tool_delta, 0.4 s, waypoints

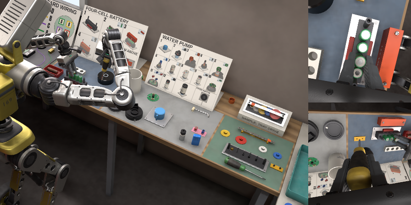R -112 1085 1453, -15 94 30, -96 -20 17, 29. L -300 1302 1635, 30 94 -16, -46 0 -89, 17. Base. Camera 1381, 7 67 74, 99 -11 0

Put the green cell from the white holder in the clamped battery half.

R500500500500500500471 L496500510500500500496 B500500500
